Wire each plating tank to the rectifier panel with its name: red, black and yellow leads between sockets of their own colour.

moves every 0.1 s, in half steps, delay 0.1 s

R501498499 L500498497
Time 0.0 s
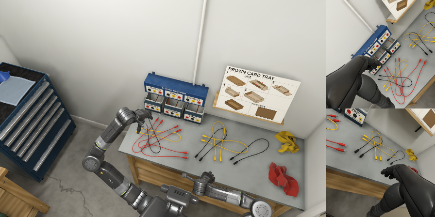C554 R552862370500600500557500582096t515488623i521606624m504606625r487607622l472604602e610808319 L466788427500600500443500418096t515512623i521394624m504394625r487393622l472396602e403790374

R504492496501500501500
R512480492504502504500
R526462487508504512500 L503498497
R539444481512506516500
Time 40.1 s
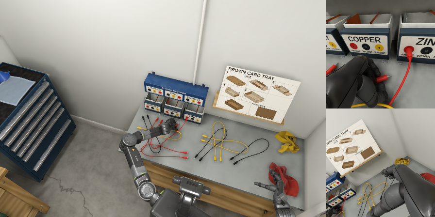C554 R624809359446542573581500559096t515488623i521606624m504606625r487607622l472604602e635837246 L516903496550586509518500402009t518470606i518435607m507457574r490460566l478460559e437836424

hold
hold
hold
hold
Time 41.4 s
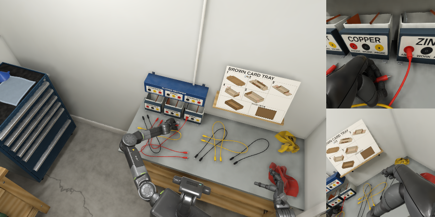C554 R624809359446542573581500559096t515488623i521606624m504606625r487607622l472604602e635837247 L516903497550586509518500402003t518466606i518440607m506456574r490460566l478460559e437837424

Lt501491496m500500497
Lt501490496i502510496m500500497r500500497
L499494499m500500497r500500497l500500498
L499486499m500500497l500500498
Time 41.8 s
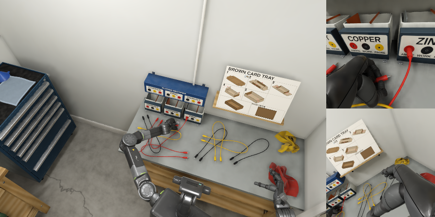C554 R624809359446542573581500559096t515488623i521606624m504606625r487607622l472604602e635837247 L516904497550586509518500402001t518465605i519443606m506456571r490460563l479460556e437837424

L500474497t500492496i500508496m500500497r500500497l500499498
L499464496501498499500t500495498i499505498m500500497l500499498
L494454484501496499500t500496498i500504498m500500497r500499497l500499498
L489446470502492496500m500500497l500499498
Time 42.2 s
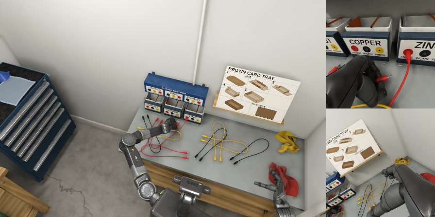C554 R624809360446542573581500559096t515488623i521606624m504606625r487607622l472604602e635837247 L516900496550586509519500402001t518465606i518443607m506456567r490460559l479460554e436835423

L483438451503486492500l500499498
L479436438503482489500m500499498r499499498
L477434429504480486500t501494497i501505497
L477434429504480486500t501493497i501506497r499499499
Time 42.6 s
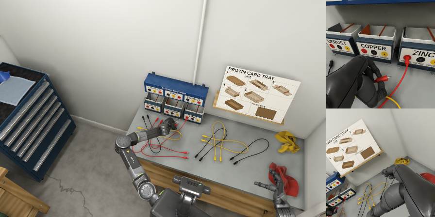C554 R624809360446542573581500559096t515488623i521606624m504606625r487607622l472604602e635837247 L513889488552584515527500404001t518466606i518443608m506456564r490459557l478458551e427834418

L477438432505480488500t501492496i501507496r500498499
L481442439503482489500t501491496i501508496
L486456451503486492500t502490495i502509495
L491468465500490494500i502510495
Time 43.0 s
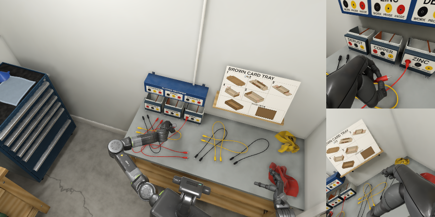C554 R624809359446542573581500559096t515488623i521606624m504606625r487607622l472604602e635837247 L509877476557578525540500408001t518465606i518443607m506455563r490457556l478458551e418835412

L495484483t501489495i502511495
Lt501492497i501507497
L500498500500500500500t501495498i501504498
L500498500t501495498
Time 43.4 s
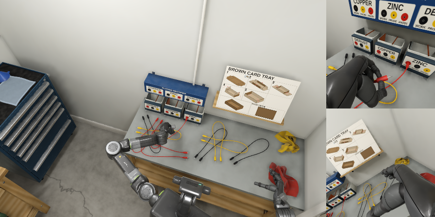C554 R624809359446542573581500559096t515488623i521606624m504606625r487607622l472604602e635837247 L508873471558577528544500410001t518465606i518443608m506455563r490457556l478458551e416835410

hold
B504501500
B516505501
B529509501
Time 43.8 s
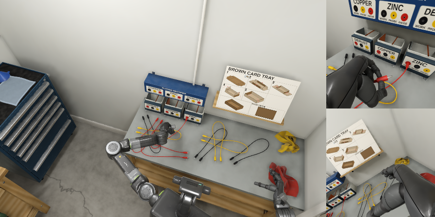C554 R624809359446542573581500559096t515488623i521606624m504606625r487607622l472604602e635837247 L508872472558577528544500410002t518465606i519443608m506455563r490457556l478458551e417835411

B536511502
L502508511 B533509501
R499498501 B519505501
hold
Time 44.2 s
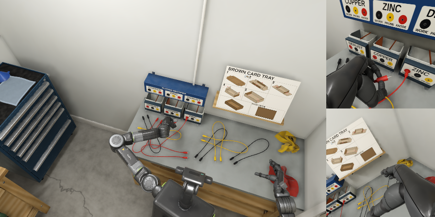C554 R628810375446543572580501560096t515488623i521606624m504606625r487607622l472604602e640837261 L512874486557577528544499410002t518465606i519443608m506455563r490457556l478458551e420835423

hold
hold
hold
hold
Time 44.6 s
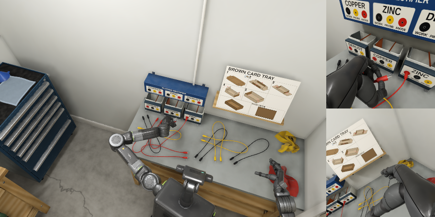C554 R627808372446542573580499560096t515488623i521606624m504606625r487607622l472604602e639837261 L511872485558576529544500410002t518465606i519443608m506455563r490457556l478458551e420835424

hold
hold
hold
hold
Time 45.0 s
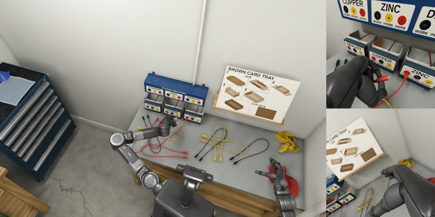C554 R628809375446542573580500560096t515488623i521606624m504606625r487607622l472604602e640837262 L512873486557577528544500410002t518465606i519443608m506455563r490457556l478458551e421835424

hold
L500492500499494501500
L499480501497486503500t501493497i501507496
L499462501496476504500i501508496
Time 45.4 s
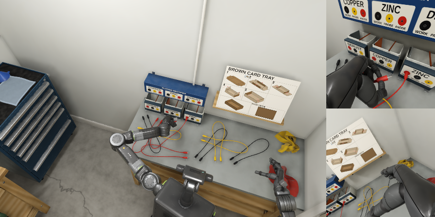C554 R628809374446542573580500560096t515488623i521606624m504606625r487607622l472604602e640837262 L511873486557577528545500411002t518465606i519443608m506455563r490457556l478458551e421835425

L499450501493466507500t501492496
L500436503488454508500t501491496i502509496
L500426506487446509500
L501422510485442508500t501489495i502510494
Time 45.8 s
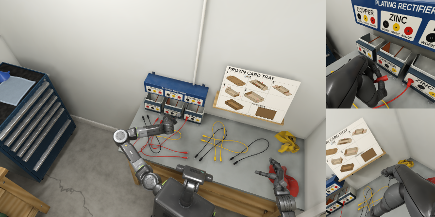C554 R628809374446542573580500560096t515488623i521606624m504606625r487607622l472604602e640837262 L511864487547580536563498422001t518465606i519443608m506455563r490457556l478458551e428830430

L501420516484442506500t502488494i502511493e592434533
L504420526483442505500t502486493i502513492e596432526
L509428537484444503500t502487493i501512493e601426517
L517454552489458502500t501492496i497508496m500500499l500500499e594436509
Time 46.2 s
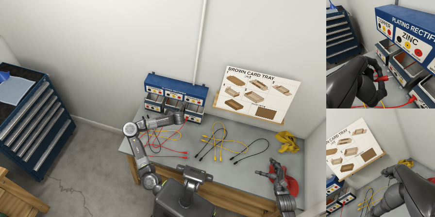C554 R628809374446542573580500560096t515488623i521606624m504606625r487607622l472604602e640837262 L510849490528586542588494452001t518465606i523444608m506455563r490457556l478458551e445818436

L519478566494474503500t502491495i501509495e580456506
L519500569499488501500t501489494i502510494
L515510562t502487493i503512493
L513512547t502485492i502513492m500500501l500500501
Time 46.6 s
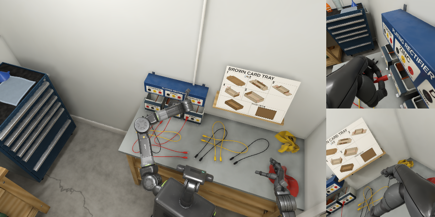C554 R628809374446542573580500560096t515488623i521606624m504606625r487607622l472604602e640837262 L514844502518589542596493472001t519465606i519443608m506455562r490457555l478458550e461809438

L509510535t502484491i503514491
L505504517t502485492
Lt501490495i502510495m500500499l501500500
L497498500t501493496i501507496
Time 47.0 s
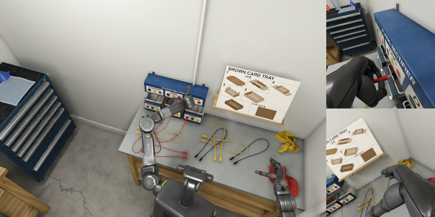C554 R628809375446542573580500560096t515488623i521606624m504606625r487607622l472604602e640837262 L516846509518589542596493473000t519465606i519443608m506455563r490457556l478458551e467810439

hold
hold
Lm500500501
L499498499499500499500
L498496504497502500500
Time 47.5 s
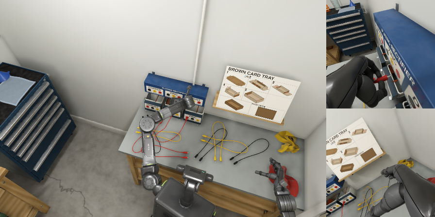C554 R628809374446542573580500560096t515488623i521606624m504606625r487607622l472604602e640837262 L516846510518589542596494473001t519465606i518443608m506455562r490457556l478458551e467810440

L500496508493506501500
L501498513493508501500
L502498514494506500500
L501498516
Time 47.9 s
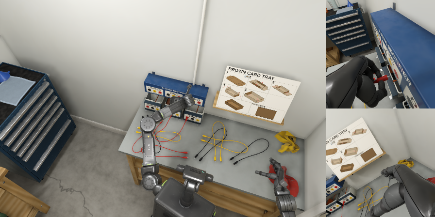C554 R628809375446542573580500560096t515488623i521606624m504606625r487607622l472604602e640837262 L517846511519590538595493470001t519465606i518443608m506455563r490457556l478458551e468810440

L501498513499500501500
L502498511
L502496509
L500496506
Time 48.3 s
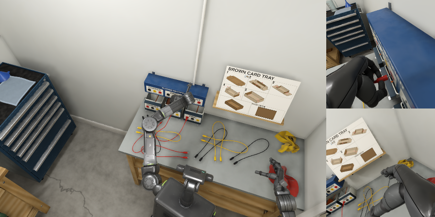C554 R628809375446542573580500560096t515488623i521606624m504606625r487607622l472604602e640837262 L517846514519591537595493469001t519465606i518443608m506455563r490457556l478458551e471811440

hold
Lt501490496i502509495
Lt501489495i502510494
Lt502487494i503512493
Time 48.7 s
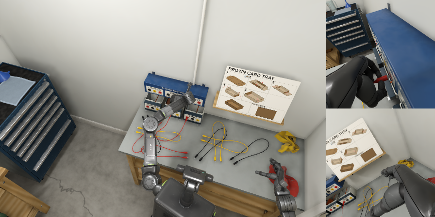C554 R628809374446542573580500560096t515488623i521606624m504606625r487607622l472604602e640837262 L517846514519591537595493469001t518465606i519443608m506455563r490457556l478458551e472811440

Lt503481489i504517488
Lt504477485i505521485
L500498503
hold
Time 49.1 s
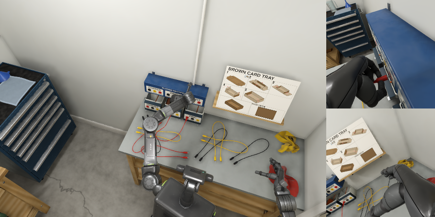C554 R628809374446542573580500560096t515488623i521606624m504606625r487607622l472604602e640837262 L518846514519591537595493469000t518465606i519443607m506455563r490457556l478458551e472811440

L501498507t503477485
L502498511i505521484
L502498514
L503498516
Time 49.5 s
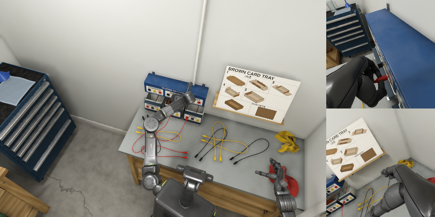C554 R628809374446542573580500560096t515488623i521606624m504606625r487607622l472604602e640837262 L518846515519591537595493469000t518464606i518443608m506455563r490457556l478458551e473811440

L505500520
L504500523
L505500520
L505500520
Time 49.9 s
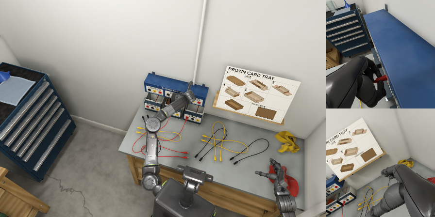C554 R628809374446542573580500560096t515488623i521606624m504606625r487607622l472604602e640837262 L519845517519591536595493469000t516464606i518443608m506455563r490457556l478458551e476812440

L505500520501502499500
hold
hold
hold
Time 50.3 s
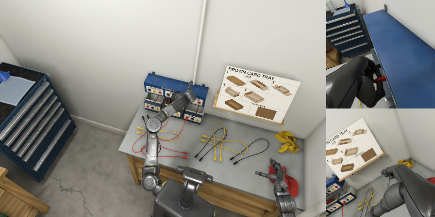C554 R628809373446542573580500560096t515488623i521606624m504606625r487607622l472604602e640837262 L519845518519591537595493469000t514464605i518443608m506455563r490457556l478458551e477812440

L501500510
L500500506
L499500501
L497500497
hold
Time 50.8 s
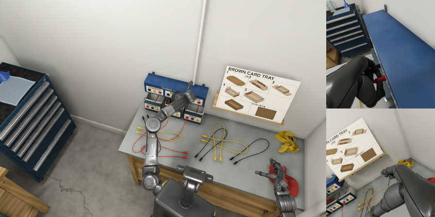C554 R628809374446542573580500560096t515488623i521606624m504606625r487607622l472604602e640837262 L519845518519591537595493469000t515464605i518443608m506455563r490457556l478458551e476811440

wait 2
Lt504483490i504517489
Lt501494497i501507497
Lt500501500i500499500
Lt500501500
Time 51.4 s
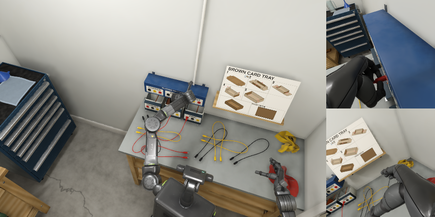C554 R628809374446542573580500560096t515488623i521606624m504606625r487607622l472604602e640837262 L519845517519591537595493469000t515465606i518443608m506455563r490457556l478458551e475811440

Lt500502500i500498500
Lt500503500i500498500
Lt500506500i499494499m500500502r500501501l500501501
Lt502506500i499494499m500501506r500501502
Lt502503501i499496500m500502507r500502506l501502505
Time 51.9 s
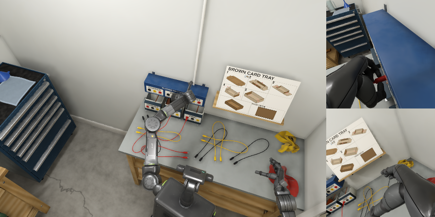C554 R628809375446542573580500560096t515488623i521606624m504606625r487607622l472604602e640837262 L519846518519591537595493468006t515468606i518439608m506455563r490457556l478458551e475811440

Lt502500501i500499500m500501507r500501504l501501504
L497496497m500500506r500502507l501502504
L496490496i500501500r500501505l501502503
L493484490l501501503
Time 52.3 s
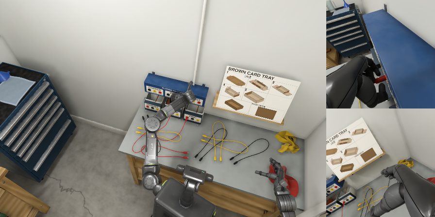C554 R628809374446542573580500560096t515488623i521606624m504606625r487607622l472604602e640837262 L519846517519591537595493468010t517471607i518435608m506457572r490459561l479461555e475811440

L490474482r500500502
L486468472m500500501
L481468452l500499501
L475476431
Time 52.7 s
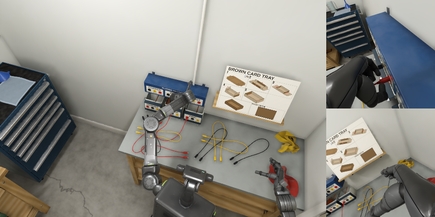C554 R628809375446542573580500560096t515488623i521606624m504606625r487607622l472604602e640837262 L517842515519591537595493469010t517471607i518435608m506457574r490460566l479462558e472809439

L471480413e432474478
L468482405l500500501e434466471
L470484409e441462467
L473488422e455472473
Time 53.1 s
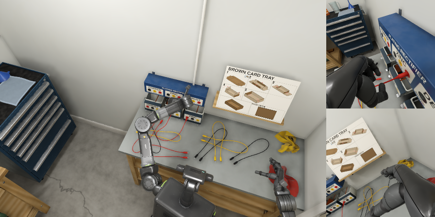C554 R628809375446542573580500560096t515488623i521606624m504606625r487607622l472604602e640837262 L513837500520591538595493468010t517471607i518435608m506457574r490460566l479461559e460805436

L480490445
L488494463
L493496480
hold
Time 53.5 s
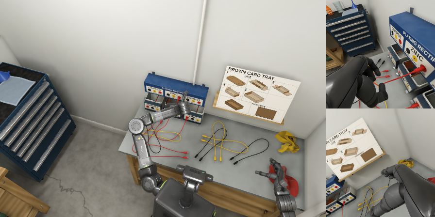C554 R628809374446542573580500560096t515488623i521606624m504606625r487607622l472604602e640837262 L509836488519591537595493469010t517471607i518435608m506457574r490460566l479461560e452801432

hold
hold
hold
hold
L497500500
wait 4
Ri499500500m500493500r500499500
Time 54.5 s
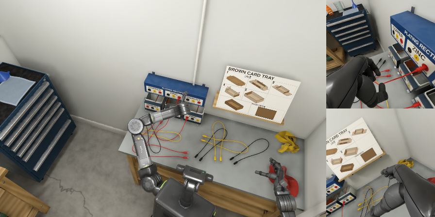C554 R628809374446542573580500560096t515488623i521606624m504606625r487607622l472604602e640837262 L508836487519591537595493468010t517471607i518435608m506457574r490460566l479461560e452801432

Ri497500500m500467494r500480501l501492504
Ri495500500m501444473r501448487l503463506
Ri495500500m502448456r502437457l507439486
Rm502471460r502457447l507445457
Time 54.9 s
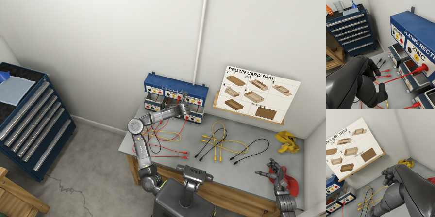C554 R628809374446542573580500560080t515488623i517605624m505561610r488569617l473581609e640837262 L508836487519591537595493469010t517471607i518435608m506457574r490460566l479461560e452801432

Rm501491477r502485460l505472453
Rm501497492r501498486l501496471
Rm500500495r500500498l500501493
Rm500500496r500500498l500500498
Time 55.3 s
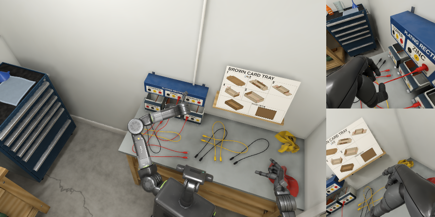C554 R628809374446542573580500560072t515488623i515605624m506543578r490540570l479539562e640837262 L508836487519591537595493469010t517471607i518435608m506457574r490460566l479461560e452801432

Rr500500498l500500498
Rm500500499r500500498l500500498
Rr500500498
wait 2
L499490496503506500500
L501478489507512499500
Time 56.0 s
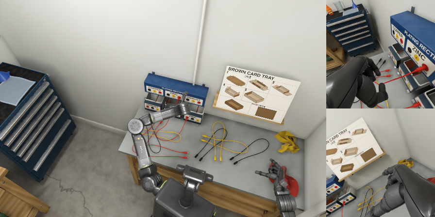C554 R628809374446542573580500560072t515488623i515605624m506543574r490540567l479539560e640837262 L508836487519591537595493469010t517471607i518435608m506457574r490460566l479461560e452801432

L503460476512524495500
L505446466516534494500
L506430459519544491500
L507422454522548488500
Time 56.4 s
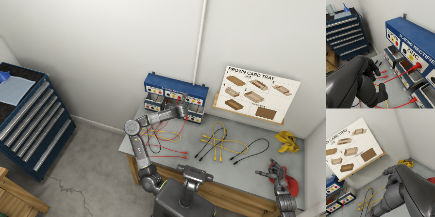C554 R628809375446542573580500560072t515488623i515605624m506543574r490540566l479539560e640837262 L509829483527588540589493455010t517471607i518435608m506457574r490460566l479461560e446801429

L508422452522552486500
L510426451521554484500
L510438451519554483500
L511450452518554481500e445556490
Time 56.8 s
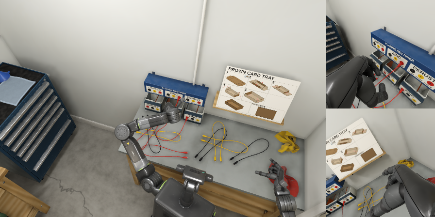C554 R628809374446542573580500560072t515488623i515605624m506543574r490540566l479539560e640837262 L512814474548579539568495427010t517471607i518435608m506457574r490460566l479461560e434804424

L510464454517554477500e448570493
L510478454514554477500
L510490454510554475500
L511502455508554476500
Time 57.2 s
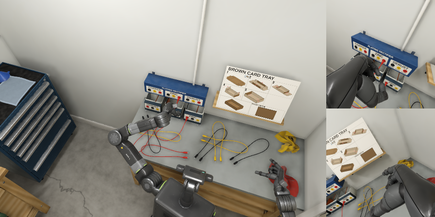C554 R628809374446542573580500560072t515488623i515605624m506543574r490540566l479539560e640837262 L515806464570567526537497407010t517471607i518435608m506457574r490460566l479461560e424815422

L511510455507554475500
L512516454506554473500
L511516458501550475500
L509516465500542479500
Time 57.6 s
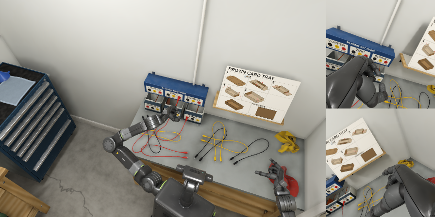C554 R628809374446542573580500560072t515488623i515605624m506543574r490540566l479539560e640837262 L518807454585553501501499400010t517471607i518435608m506457574r490460566l479461560e415829417

L507512475498532486500
L507508483499522490500
L503502492
hold
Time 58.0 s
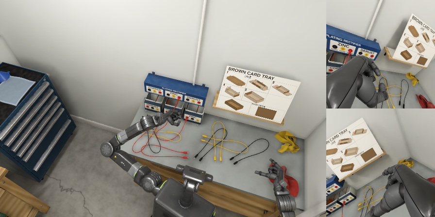C554 R628809374446542573580500560072t515488623i515605624m506543574r490540566l479539560e640837262 L519809448588543480478500402010t517471607i518435608m506457574r490460566l479461560e411835414

hold
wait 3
L503500500
hold
hold
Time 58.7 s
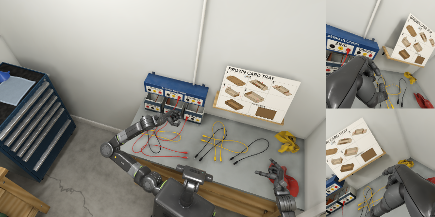C554 R628809374446542573580500560072t515488623i515605624m506543574r490540566l479539560e640837262 L520809447588542479477500403010t517471607i518435608m506457574r490460566l479461560e410836413

hold
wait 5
B500502501
B500509503
B500518506
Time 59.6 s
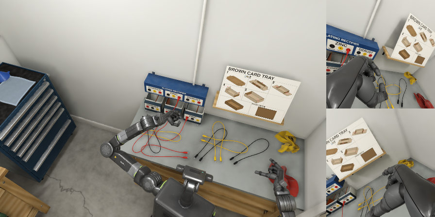C554 R628809375446542573580500560072t515488623i515605624m506543574r490540566l479539560e640837262 L520809447588543479477500403010t517471607i518435608m506457574r490460566l479461560e410836413

L494500505 B499527509
L491502508499500499500 B499536513
B498544516
L494500503 B498550517
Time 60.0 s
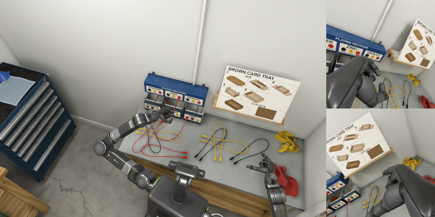C554 R615809385444542571578500562072t515488623i515605624m506543574r490540566l479539560e632837271 L505809454589542482480500402010t517471607i518435608m506457574r490460566l479461560e399836416

B498556519
B498561521
B497564523
B497567524
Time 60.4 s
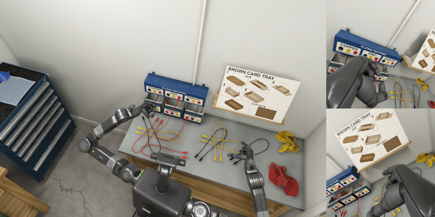C554 R591809403440542568575500567072t515488623i515605624m506543574r490540566l479539560e615837289 L477809466590542487486500401010t517471607i518435608m506457574r490460566l479461560e374836421

B497568524
B497569524
B497568524
B498564523
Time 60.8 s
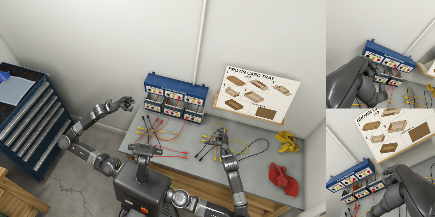C554 R559809423435542563570500572072t515488623i515605624m506543574r490540566l479539560e592837311 L441809477590542493493500400010t517471607i518435608m506457574r490460566l479461560e342836426

B498561521
B498555519
B498551518
B498544516
